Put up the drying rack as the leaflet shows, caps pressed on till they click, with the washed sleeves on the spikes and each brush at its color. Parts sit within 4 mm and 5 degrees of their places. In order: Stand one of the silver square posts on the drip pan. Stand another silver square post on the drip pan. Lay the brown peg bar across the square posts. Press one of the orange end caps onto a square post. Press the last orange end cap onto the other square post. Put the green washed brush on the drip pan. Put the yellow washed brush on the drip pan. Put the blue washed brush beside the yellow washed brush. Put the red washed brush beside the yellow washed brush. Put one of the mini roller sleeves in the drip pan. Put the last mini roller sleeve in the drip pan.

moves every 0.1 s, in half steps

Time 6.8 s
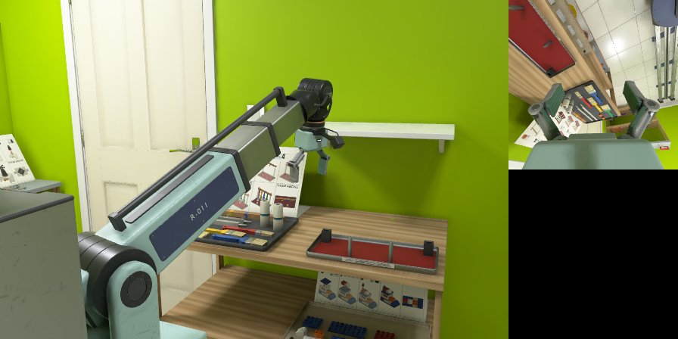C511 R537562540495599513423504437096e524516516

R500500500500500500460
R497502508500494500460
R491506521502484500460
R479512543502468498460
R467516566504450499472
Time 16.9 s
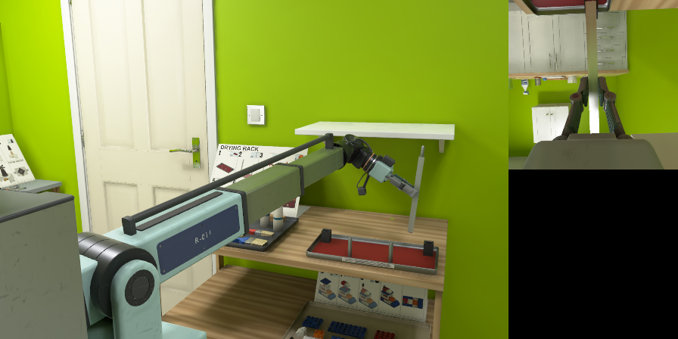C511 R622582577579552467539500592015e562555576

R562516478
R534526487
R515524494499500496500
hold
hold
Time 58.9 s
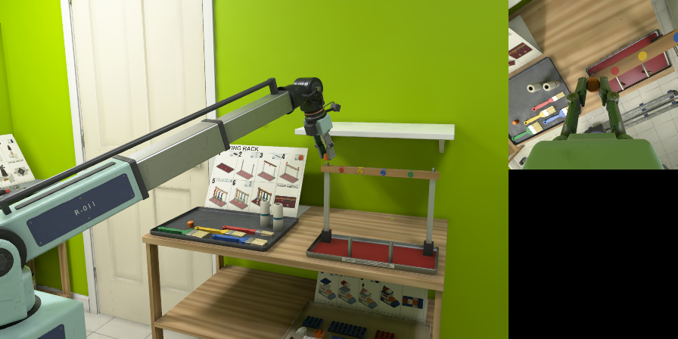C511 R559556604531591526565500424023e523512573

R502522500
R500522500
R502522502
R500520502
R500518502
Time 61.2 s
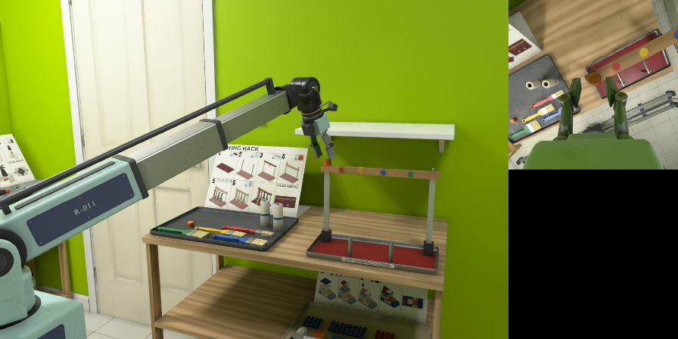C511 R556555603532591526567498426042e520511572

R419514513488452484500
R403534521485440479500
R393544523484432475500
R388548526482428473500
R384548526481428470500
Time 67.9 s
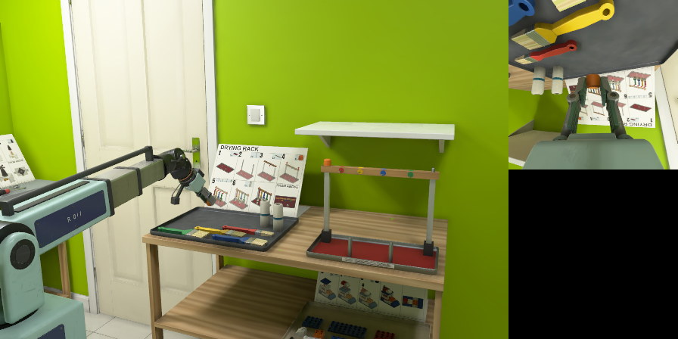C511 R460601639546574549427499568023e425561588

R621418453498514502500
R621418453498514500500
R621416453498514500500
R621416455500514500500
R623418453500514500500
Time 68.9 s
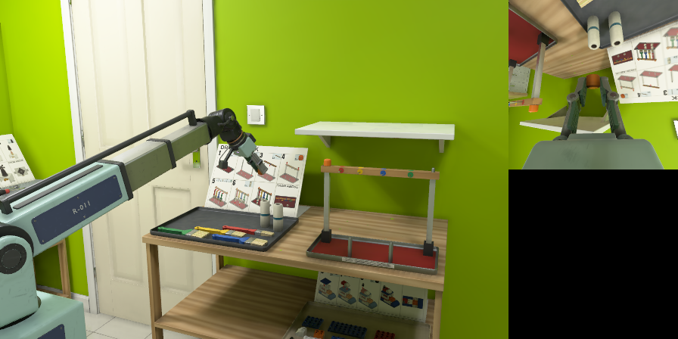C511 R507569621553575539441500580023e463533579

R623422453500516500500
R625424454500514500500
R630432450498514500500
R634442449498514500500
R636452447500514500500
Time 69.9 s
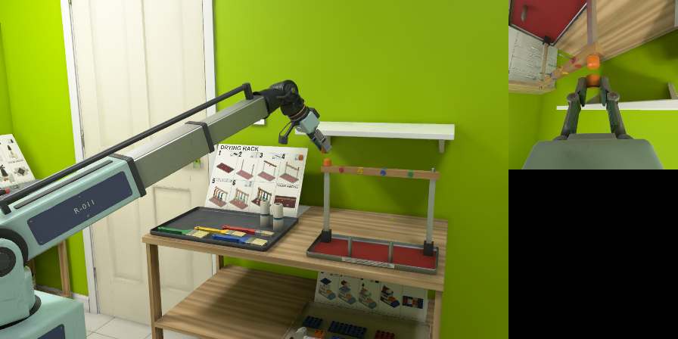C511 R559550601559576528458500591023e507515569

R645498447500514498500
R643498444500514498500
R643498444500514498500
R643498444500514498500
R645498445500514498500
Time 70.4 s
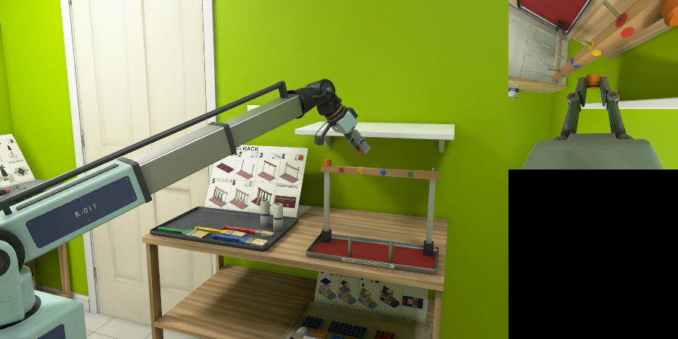C511 R587549590562575522466500594023e532514563

R645498447501514496500
R645498445501514496500
R643498444501514496500
R641498446501514496500
R636500447501512496500
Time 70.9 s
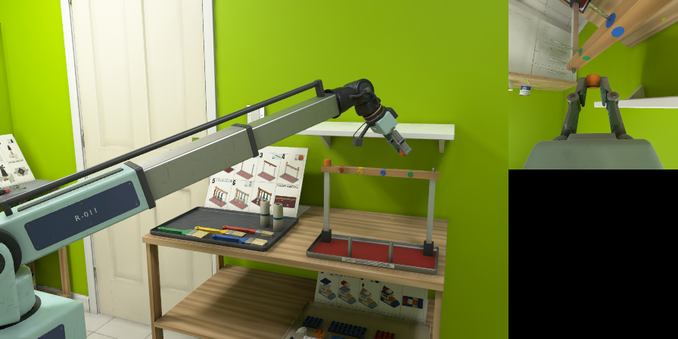C511 R615549579566574517475500597023e557514557

R617510456500510498500
R593524465500508498500
R558538479500506498500
R531544487
R513536494
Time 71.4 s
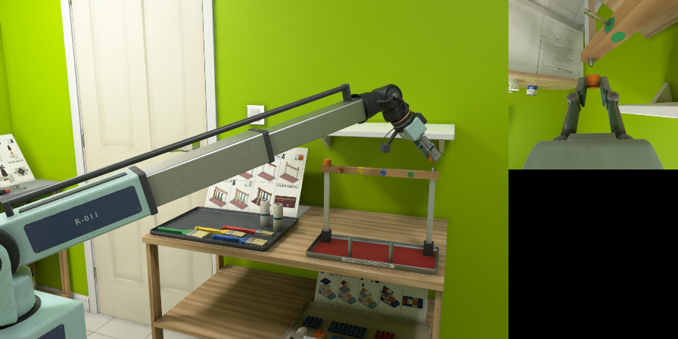C511 R632554573567573514480500598023e572518554

hold
hold
hold
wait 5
R496500499500500502500
R494502499499500504500
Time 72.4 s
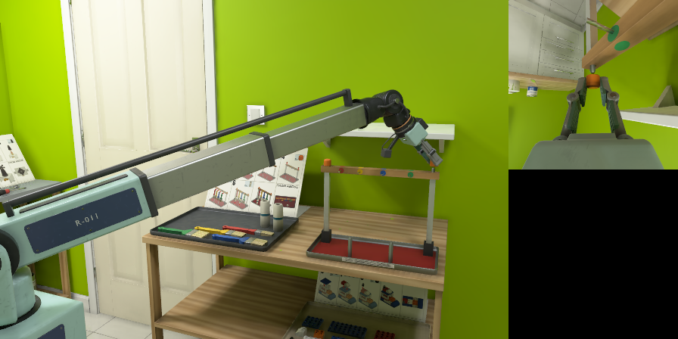C511 R632556572567573513481500598023e572521554

R494508499
R498514502
R500520502
R502522502
R500522502
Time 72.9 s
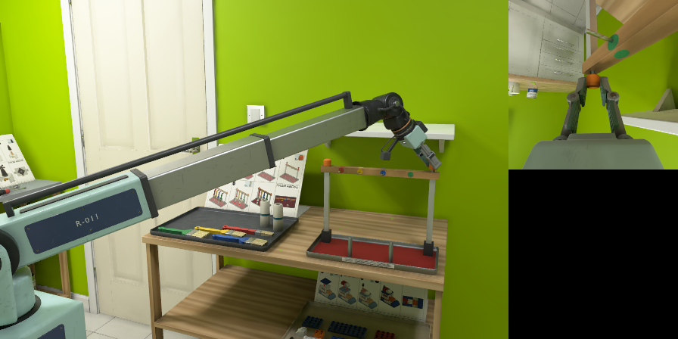C511 R632559573566574513481500598023e572522554

R500520502
R500518502
R500514500
hold
hold
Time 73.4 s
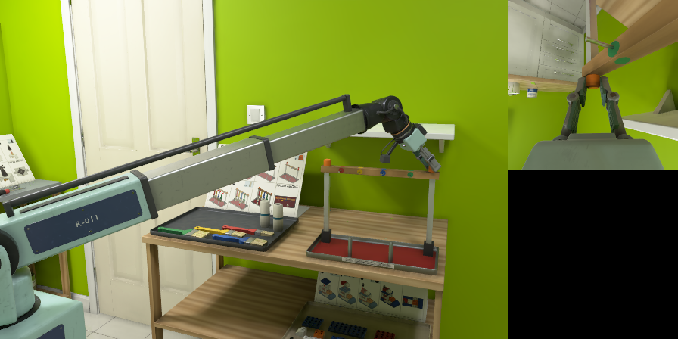C511 R631561573567573513481500598023e572525554

hold
R502506502500500502519
R502498502
hold
hold
hold
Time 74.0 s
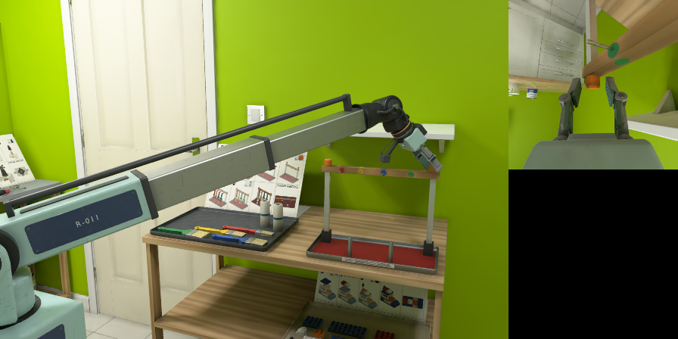C511 R632560573567573513481500598042e572524554

hold
hold
hold
hold
R487484496
R470468495500500500496
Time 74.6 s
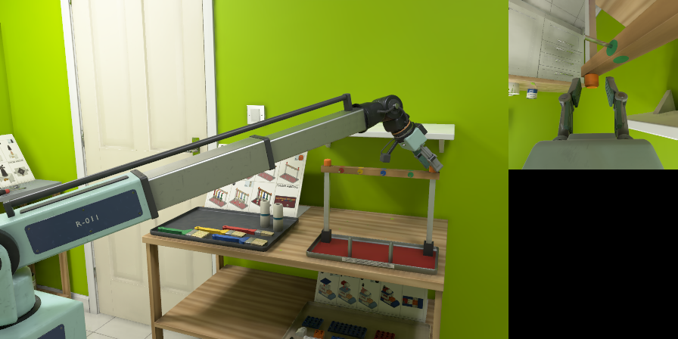C511 R631560573566574513481500598042e572524554

R440450494500502502500
R412444496
R384458503501506504500
R365478510501508506500
R355502519501510508500
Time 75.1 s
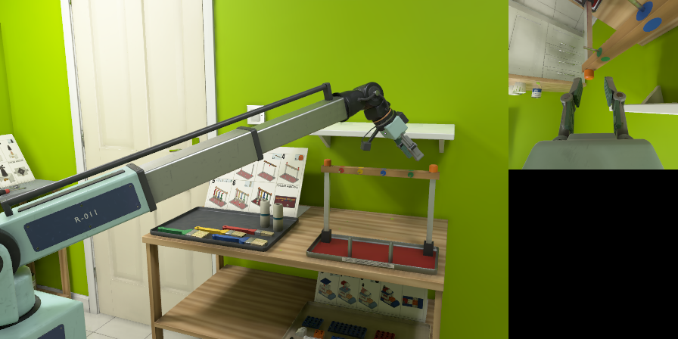C511 R615552573565575512483499599038e557516554

R350514526501510508500
R350522526503510509500
R349526528503510509500
R349526528503512509500
R349526528501512508500
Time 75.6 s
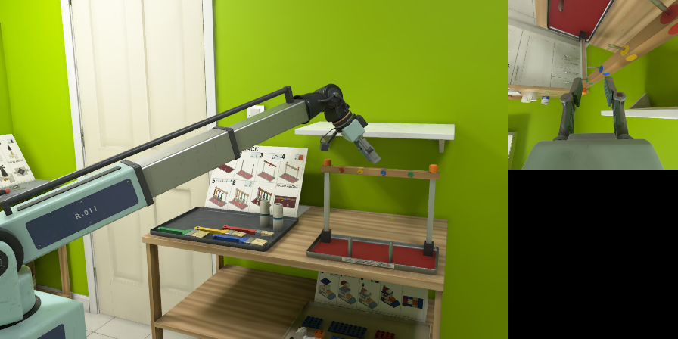C511 R586555578562578509490497599038e531518559

R348526528500512510500
R350526526500512510500
R350526526502510511500
R349526528503510509500
R349526528503512509500
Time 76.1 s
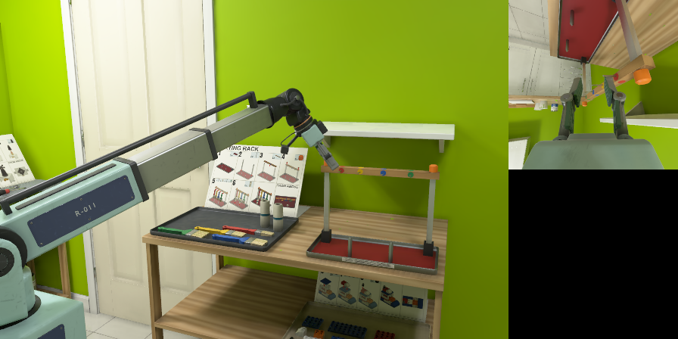C511 R556560584558581505497496600038e505521565

R349526528501512508500
R349526528501512508500
R349526528501512508500
R351528530501512508500
R350530534501512508500
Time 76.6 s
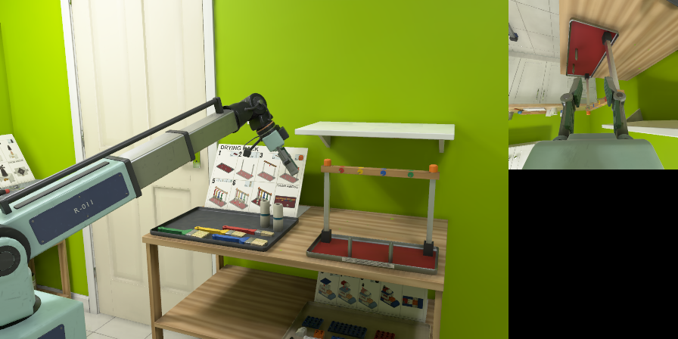C511 R527565589554584501506495600038e481525571

R354536539501512508500
R355538543501512508500
R359544546501512508500
R360548550500512510500
R363552555501512508500
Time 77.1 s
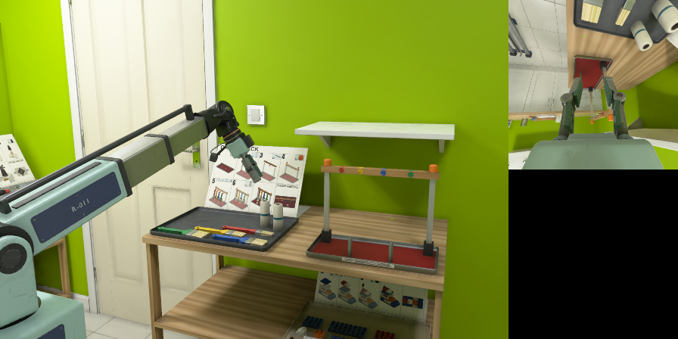C511 R499573598550587497514495599038e458530579

R365552557501512508500
R367554559499512508500
R369554560499512508500
R368556562499512508500
R368556562501512508500
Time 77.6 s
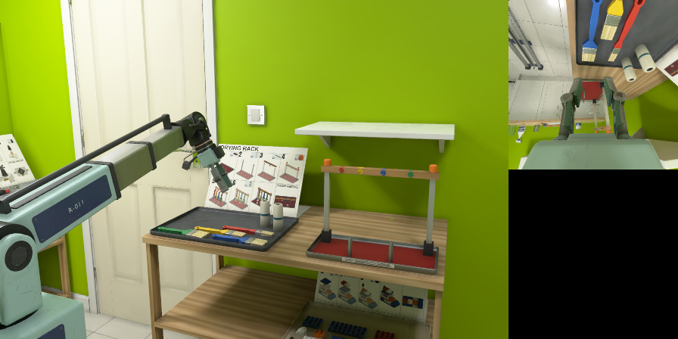C511 R473583609545589493522496597038e438538591

R368556562501512508500
R369556560501512508500
R368554562499512508500
R367556559499512508500
R366556561499512506500
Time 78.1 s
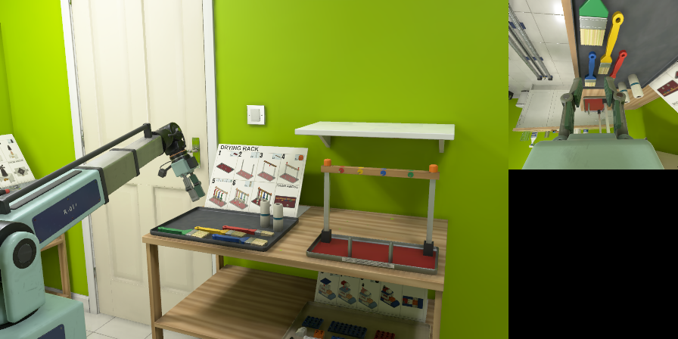C511 R448594621540591490530497595038e418547604

R369556560499514506500
R369554560499514506500
R375554559499512506500
R395558548499510506500
R423562534499508506500
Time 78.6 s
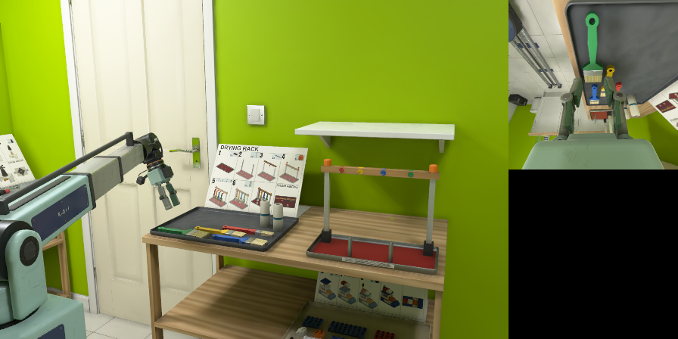C511 R425604632537592486538499593038e399555616

R460560520
R485554508
R500538500
R502520498
hold
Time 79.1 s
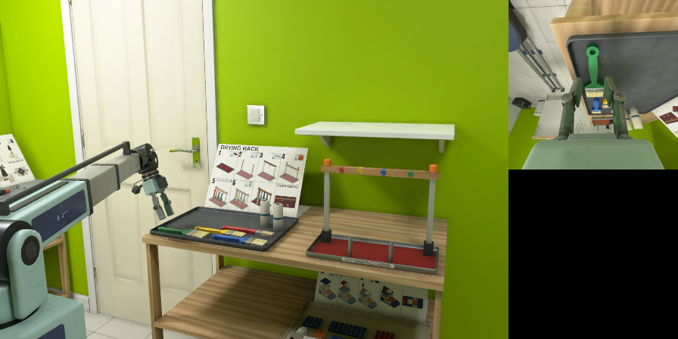C511 R419614635534593485541500591038e396563619

hold
hold
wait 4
R506516499
R511532496
R517550493
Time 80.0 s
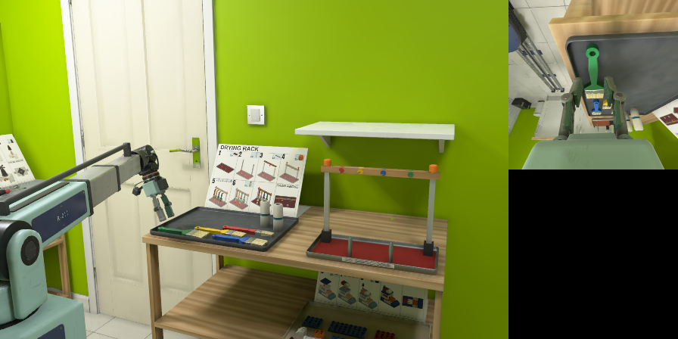C511 R419616635534593485540500591038e397565619

R520556491
R520554491
R517548493500500498500
R511532496
hold
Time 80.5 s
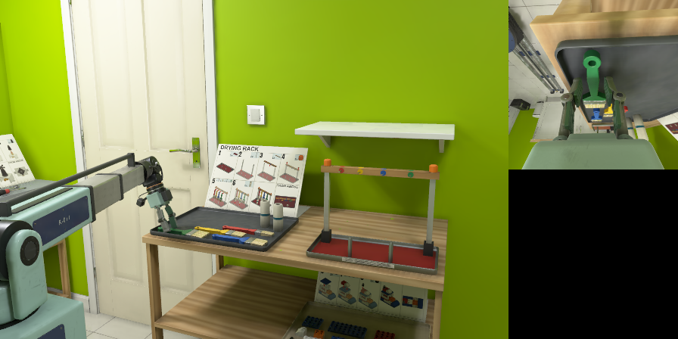C511 R423626633535593485541500591038e399573617

hold
R502502500500500500471
hold
hold
hold
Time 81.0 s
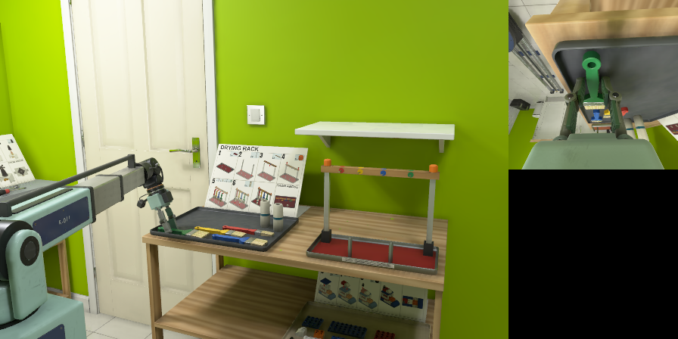C511 R423627633535592485541500591021e399574617

hold
hold
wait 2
R500482500
R502460498502502500500
R517432493506504499500
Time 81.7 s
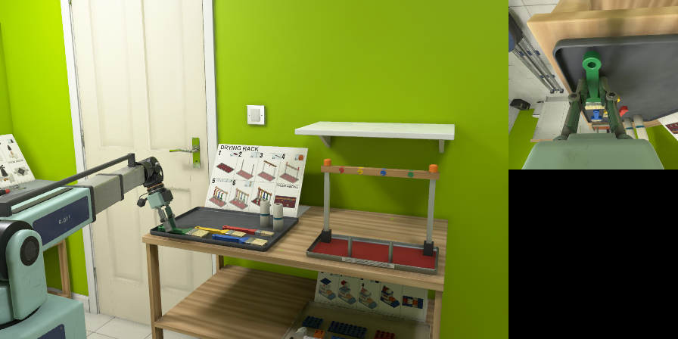C511 R423625633535593485541500591020e400572617

R537414484511508498500
R565408474519512497500
R589410464525518496500
R606414457531522497500
R615416454533524495500
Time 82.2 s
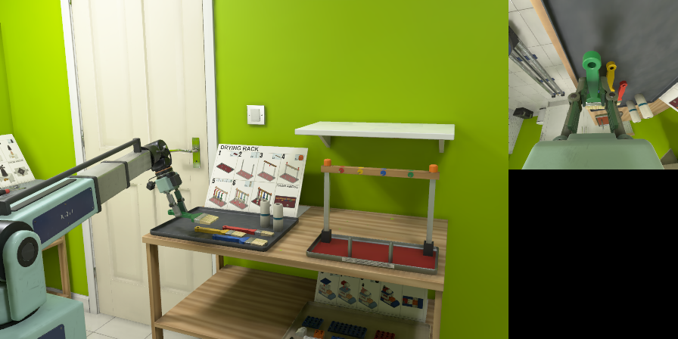C511 R435608629535594494548488587020e410558608

R617418452533524497500
R617416452533524497500
R617418452535524498500
R617416452535524498500
R617416452535522500500
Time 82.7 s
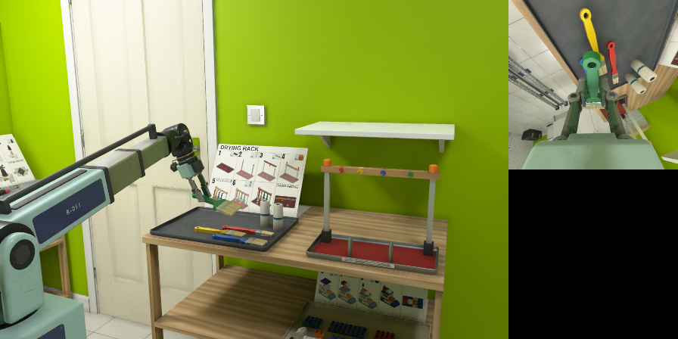C511 R458592619536593509561469573020e429544591

R617416454534522502500
R617416452534522502500
R617418452534524502500
R617418452534524504500
R617418452534522504500
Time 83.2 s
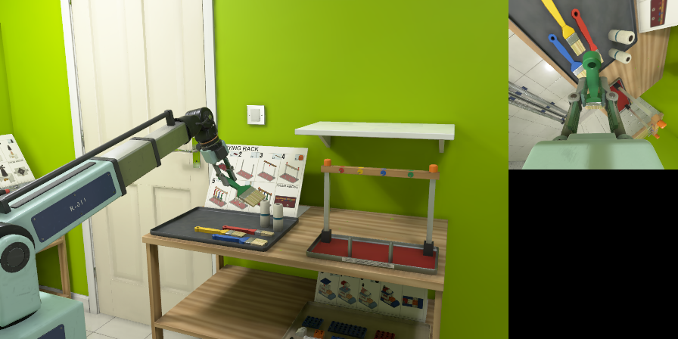C511 R481576610537589525572455554020e447532575

R617416452534522505500
R619416453536522506500
R622420451535522508500
R623430451537522508500
R628442448537522508500
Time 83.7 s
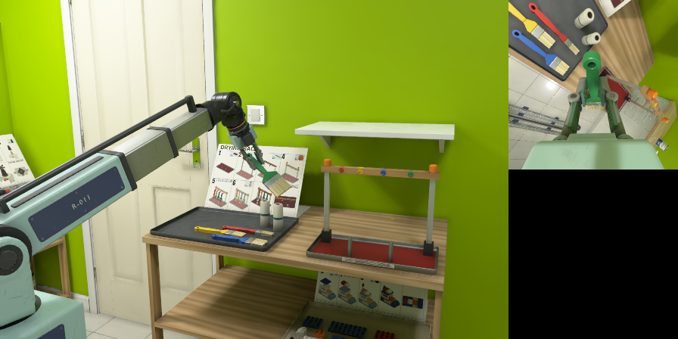C511 R504561601538584540580449531020e467521560

R632458447537522510500
R637476445537522512500
R639492444537522512500
R639510444537520512500
R637524443537520512500
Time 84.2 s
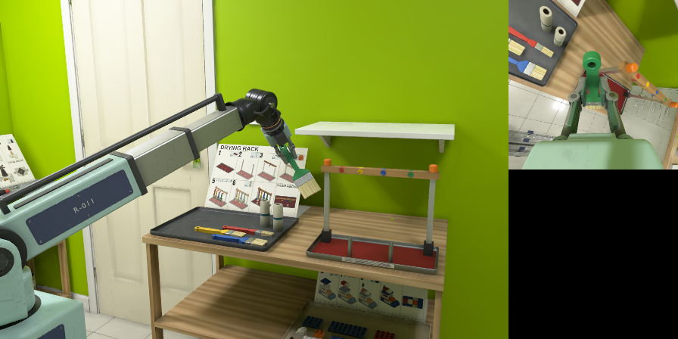C511 R530556590538575554587451506020e490522544

R637534443536518514500
R635538443536518514500
R635540445534516516500
R635540445534516516500
R635540445534516518500
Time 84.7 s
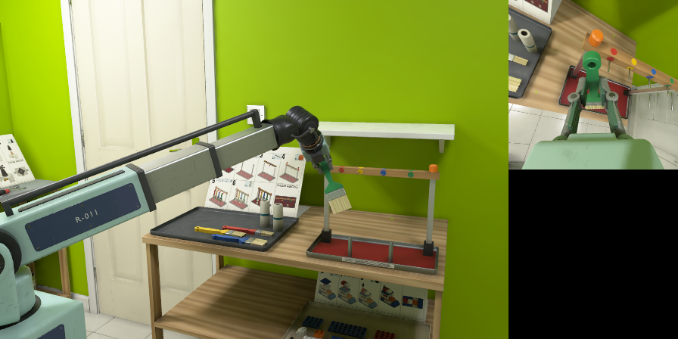C511 R556563580538564567591461486020e514533530

R635540443534516518500
R635540443536514518500
R635540443536512518500
R635540445536512518500
R635540445533512520500
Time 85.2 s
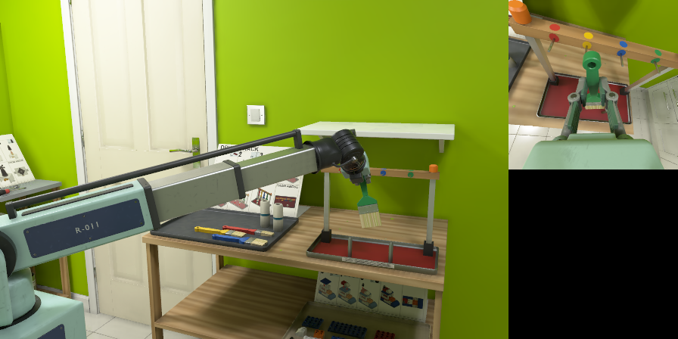C511 R582571569537552577593478470020e538545516

R631538444533512520500
R626538446531510519500
R611532455528508517500
R590526468522506514500
R564518490515504509500
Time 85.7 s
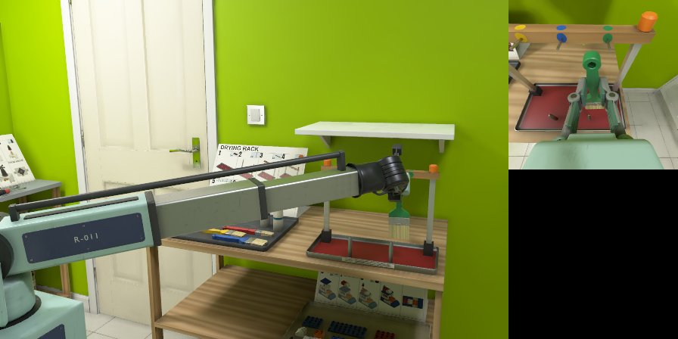C511 R606578559537540584592496462020e561557504

R541512509
R524506516
hold
hold
hold
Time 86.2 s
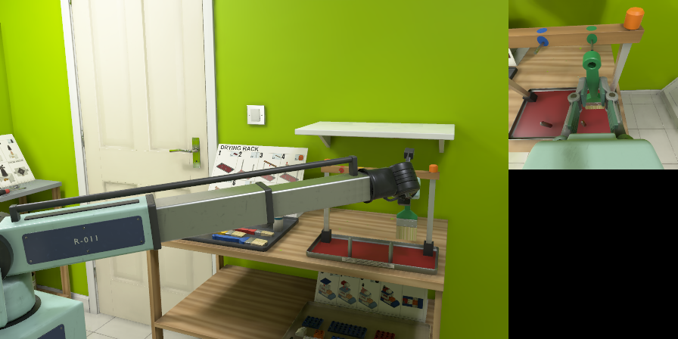C511 R611579561537538585592500461020e566560505

hold
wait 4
R503498507
R506496511
R509496518
R509498520
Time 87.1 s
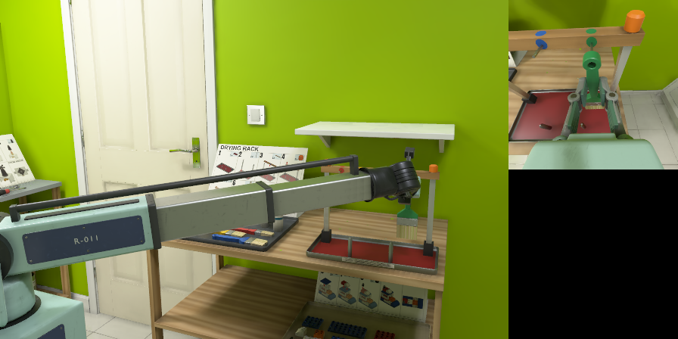C511 R612579562537538585592500461020e567559506

R509500522502502500500
R509502522
R508502524
R510502526500500500500
R512502526
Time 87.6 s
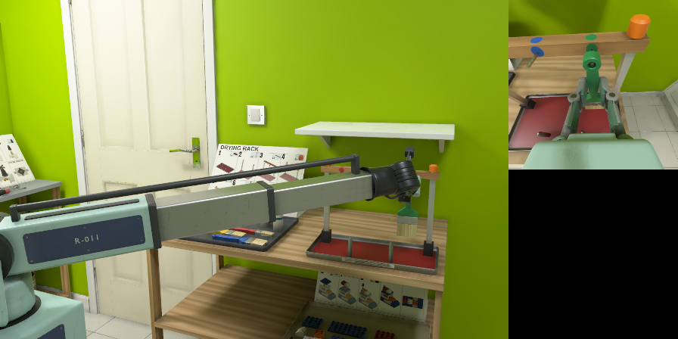C511 R614579567537537585592500460020e569560511

R510502524
R509502520
R508502515
R504502511
R503504507
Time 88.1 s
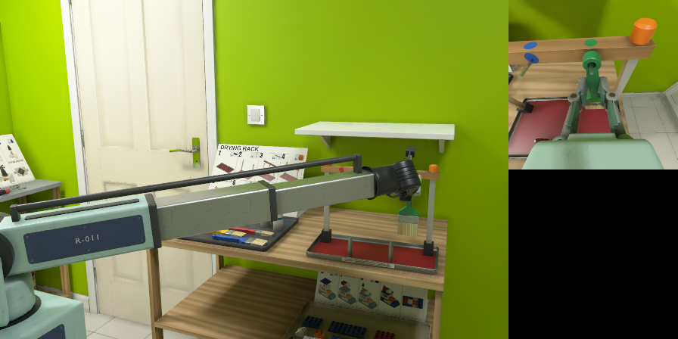C511 R615580570537538585592500460020e571560514

hold
hold
R500502500
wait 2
R500500500500500500518
hold
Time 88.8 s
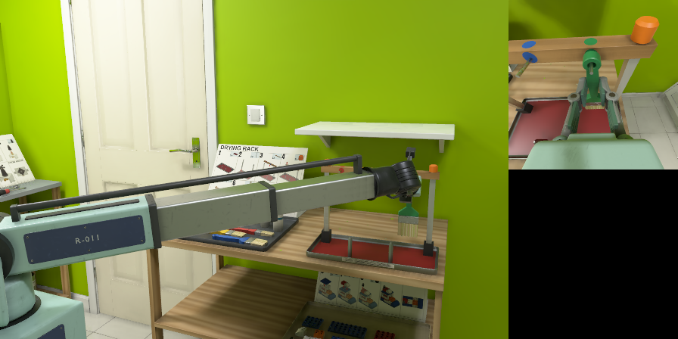C511 R615580571537538585592500460020e571561514

R500498500
hold
hold
hold
hold
hold
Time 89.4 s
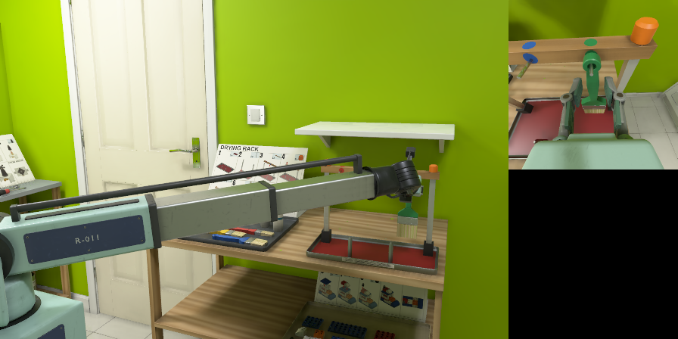C511 R615580571537538585592500460038e571560514

R492494485
R484486471
R468484462496498497500
R452486470491498494500
R428498494482496489500
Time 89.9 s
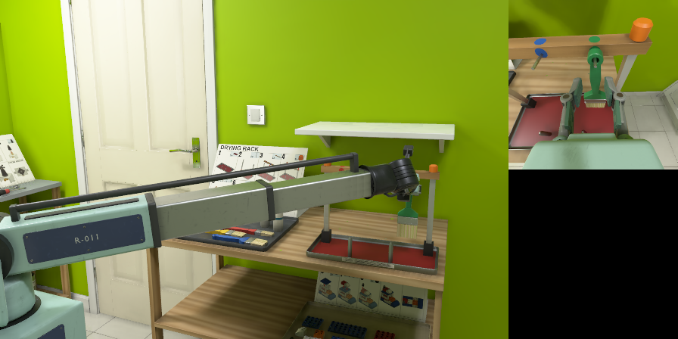C511 R612578566537538585592498461038e567558510

R408508519472494483500
R388518542465490478500
R376524553461488475500
R369526558458486475500
R365526559457486477500
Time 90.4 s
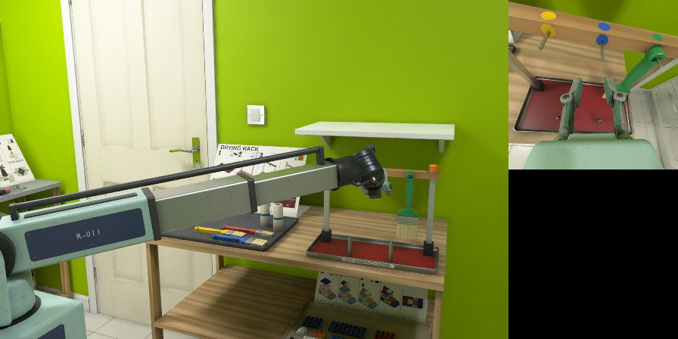C511 R591581573538551577592478469038e546555520

R365526559457484477500
R365526559457484479500
R365526559457482479500
R365526559457482481500
R365526559457480481500
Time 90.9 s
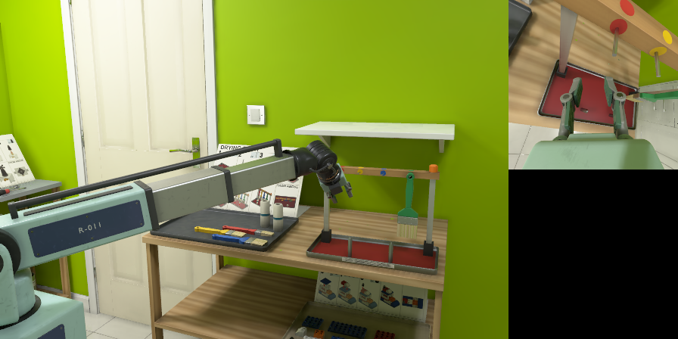C511 R565586585539566564590458488038e521552536

R365526559457478481500
R365524559456478483500
R365524559456478483500
R365524559456476485500
R365526559456476487500
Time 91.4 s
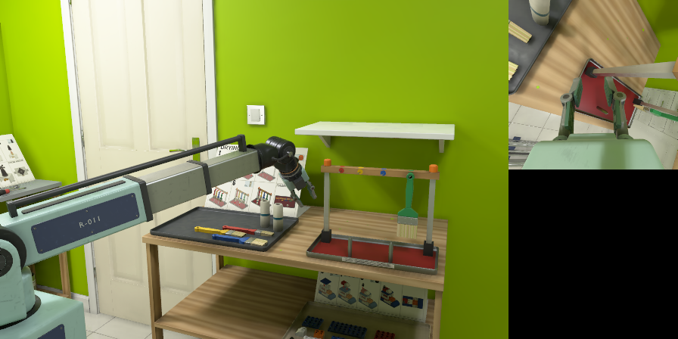C511 R538591596539578549584448515038e497550553

R367526559455474489500
R367526559457474489500
R365524559457474491500
R365524559457474491500
R365524559457474493500
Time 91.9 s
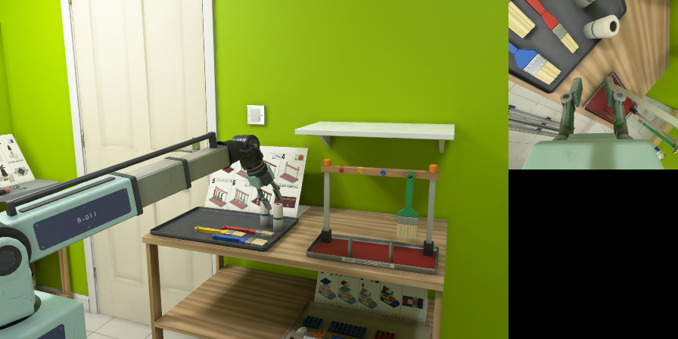C511 R512596608539587531575451544038e475550571

R365526559457472493500
R365526559456472495500
R365524559456472497500
R365524559458472499500
R365524559458470499500
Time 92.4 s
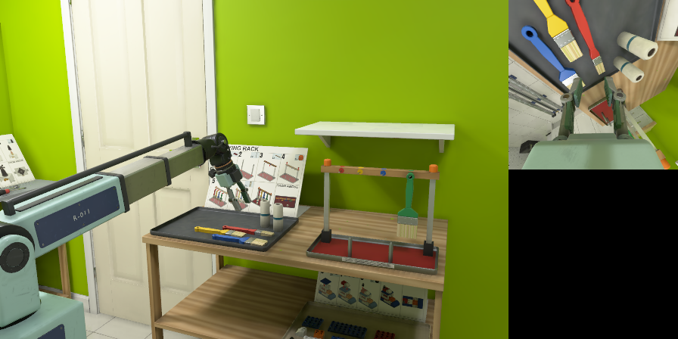C511 R489600619538591514564463567038e453552591

R365524559457470501500
R365524559457470503500
R369524558459472503500
R376526553461474504500
R400532542467478505500
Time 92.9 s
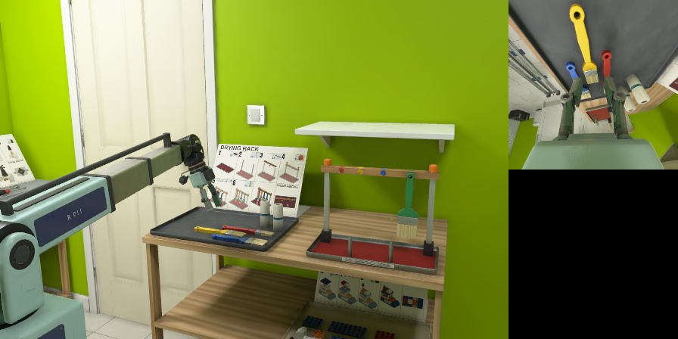C511 R461606631537593493547488587038e432556612

R428540531475484504500
R463546516483490503500
R489546504
R500532500
R504518499
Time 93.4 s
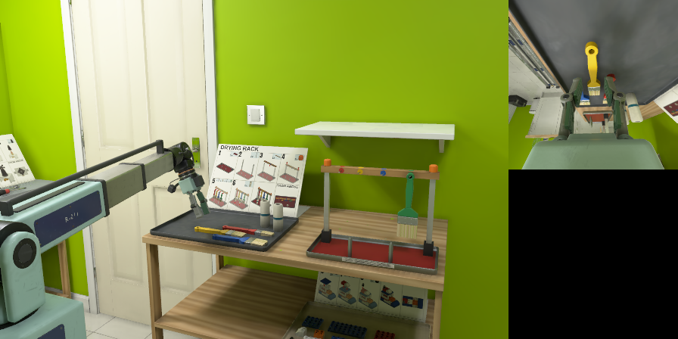C511 R452613635536592485541499591038e425563620

hold
hold
hold
hold
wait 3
R505516497500498500500
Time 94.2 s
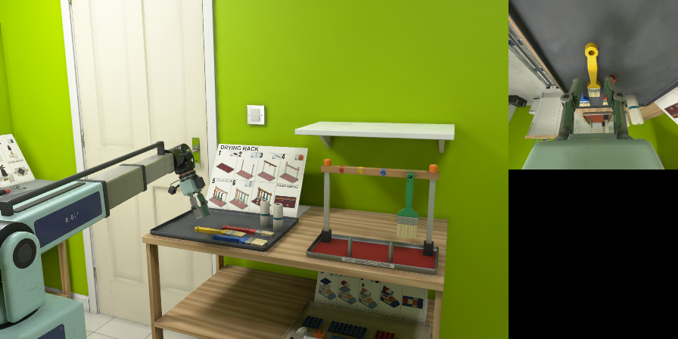C511 R453614635535592485541499591038e425564620

R509532493
R516550490
R518556491
R518554491
R517548493
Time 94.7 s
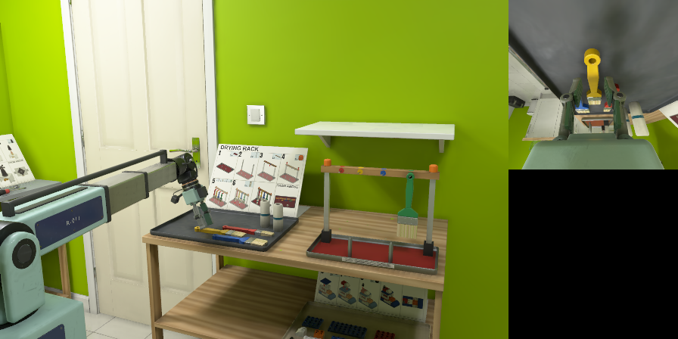C511 R455624633536592485540500592038e427571618

R513532494
hold
hold
R500502500500500500470
hold
